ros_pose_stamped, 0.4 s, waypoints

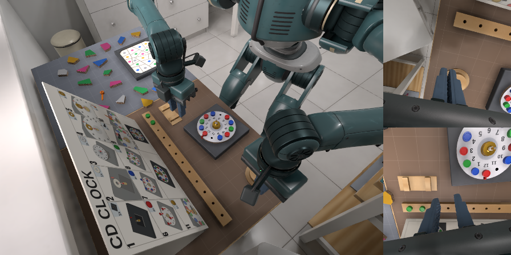R 481 -18 861, -1 -1 -100, -6 100 -1, 25. L 509 289 858, 1 0 -100, -17 -99 0, 3. Base. Camera 719 321 1332, -38 -45 -81, -71 70 -6
right_pose: {position: {x: 0.4811, y: -0.0183, z: 0.8607}, orientation: {x: 0.029, y: -1.000, z: 0.004, w: 0.004}}
right_gripper: {position: 0.0253}
left_pose: {position: {x: 0.5089, y: 0.2891, z: 0.8583}, orientation: {x: -0.996, y: 0.086, z: -0.005, w: 0.002}}
left_gripper: {position: 0.0033}
base: {forward: 0.0000, left: 0.0000, turn_left: 0.000}

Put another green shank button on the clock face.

right_pose: {position: {x: 0.5294, y: -0.0910, z: 0.8373}, orientation: {x: -0.058, y: -0.998, z: 0.005, w: 0.002}}
left_pose: {position: {x: 0.5089, y: 0.2890, z: 0.8581}, orientation: {x: -0.996, y: 0.086, z: -0.004, w: 0.002}}
left_gripper: {position: 0.0067}
